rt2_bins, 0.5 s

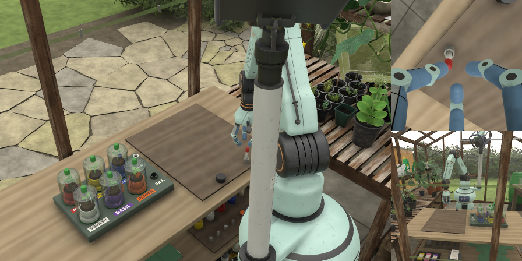R 331 -203 118, 0 1 -100, 97 24 1, 26, tips 0 -21 146, 18 11 147, -18 11 146. Base. Camera -423 753 1076, 58 -55 -60, -68 -73 1

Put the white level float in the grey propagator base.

0 124 119 125 127 129 129 208 128 128 128 128 128 128 128 128 128 128 128 128
